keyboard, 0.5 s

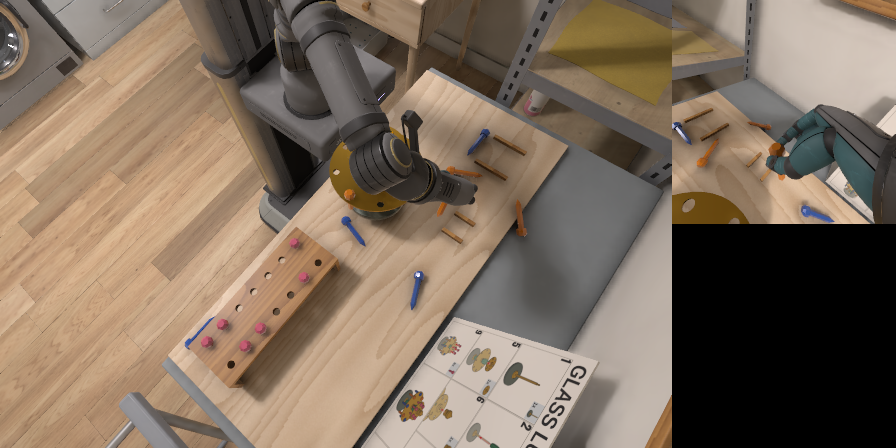R 147 604 304, 13 89 43, 91 6 -42, 8, tips 13 25 104, 13 53 105, 5 38 53. Base. Camera 804, -8 92 38, 100 8 0

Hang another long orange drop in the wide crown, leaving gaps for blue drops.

> a52 r6 w29 i16 q15 l6 x8
